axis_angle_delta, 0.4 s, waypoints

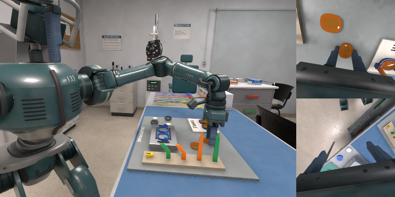R 378 -176 304, 0 0 -100, 0 100 0, 110. L 543 336 21, 0 0 -100, -44 90 0, 35. Base. Camera 662 -257 300, -55 81 -23, 82 57 3

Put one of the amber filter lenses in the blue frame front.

left position: -1.2 -0.9 2.0; rotation: 0.00 0.00 1.00 8.9; gripper: 3.1
base: -0.1 0.0 0.0
